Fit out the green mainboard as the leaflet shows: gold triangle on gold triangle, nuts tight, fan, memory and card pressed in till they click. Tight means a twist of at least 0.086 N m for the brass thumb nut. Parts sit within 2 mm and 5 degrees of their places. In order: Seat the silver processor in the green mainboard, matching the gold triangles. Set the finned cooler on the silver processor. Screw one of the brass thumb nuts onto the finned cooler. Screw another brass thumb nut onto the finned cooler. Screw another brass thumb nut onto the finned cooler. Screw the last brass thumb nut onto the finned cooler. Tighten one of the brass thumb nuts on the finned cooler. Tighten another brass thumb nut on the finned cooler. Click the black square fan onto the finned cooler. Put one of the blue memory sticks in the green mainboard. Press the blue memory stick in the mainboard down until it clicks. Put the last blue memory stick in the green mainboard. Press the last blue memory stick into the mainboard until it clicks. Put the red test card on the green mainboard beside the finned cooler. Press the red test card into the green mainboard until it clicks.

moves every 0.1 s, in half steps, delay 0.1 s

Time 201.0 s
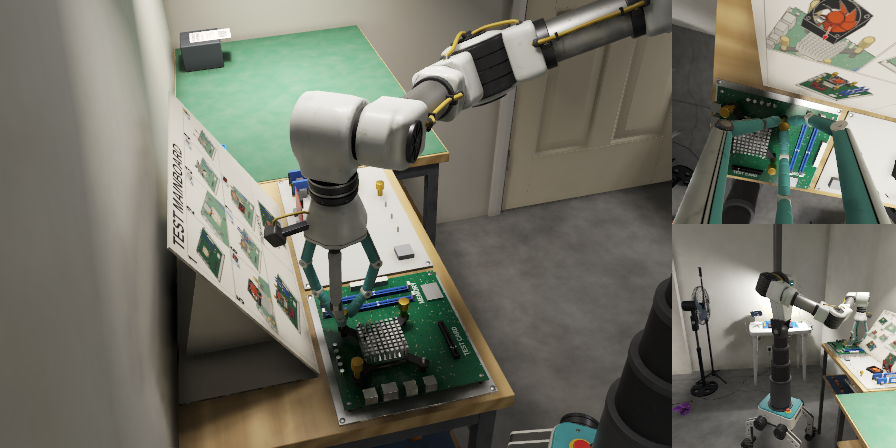C537 R497659404500600500507500600010t500489699i510506699m490506699e553601476

R500498498500500500500
R500498498500498500500t500505498i494496497m507494497
R500498498500496500500t500501500i500500501m500500501
R500500496500470500500t500499500i501500500m499501500
R502500496500428500500t500499500i501501500m499501500
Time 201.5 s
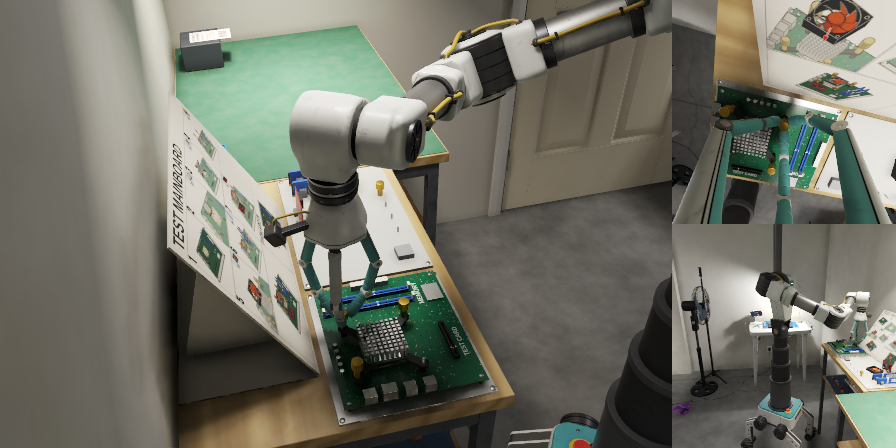C537 R497659404500600500505500600013t500488699i511507699m489507700e553601476

R502500498500390500500t500498499i502501499m499501499
R502498498500370500500t500497500i502501500m498501500e489462515
R500496498500362500500i502501500m498501500
R500496498500360500500m498501500
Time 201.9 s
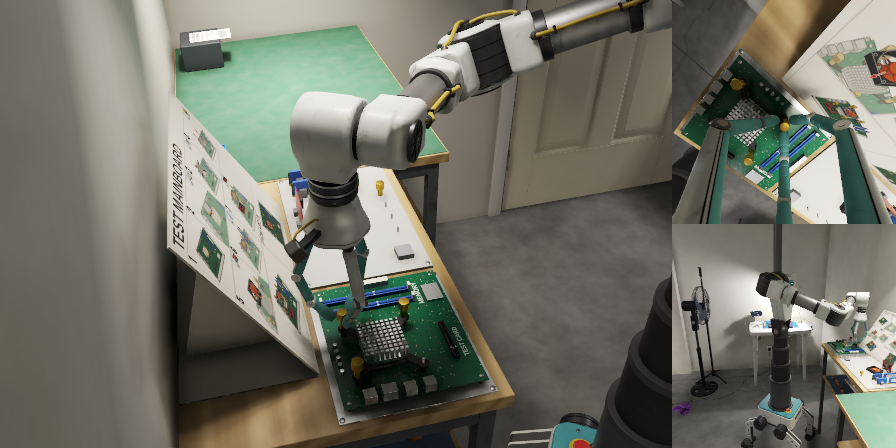C537 R497659404500600500439500579018t500484699i514508699m487508699e551596478

R500498498500360500500t500498500i502501500m498501500
R502498498500360500500
R502498498500360500500t500498500e491468507
R502498498500360500500t500499501i501500501m499500500
